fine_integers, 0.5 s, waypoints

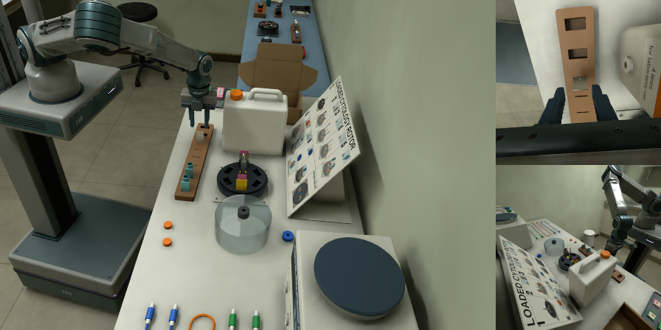R 506 107 97, 0 -1 -100, 99 17 0, 37. Base. Camera 902 -928 857, -16 75 -65, 97 25 6
50625,10676,9699,20236,24004,-121,3750,0,0,0

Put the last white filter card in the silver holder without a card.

50761,10871,6716,20510,24137,278,3750,-1,0,-8
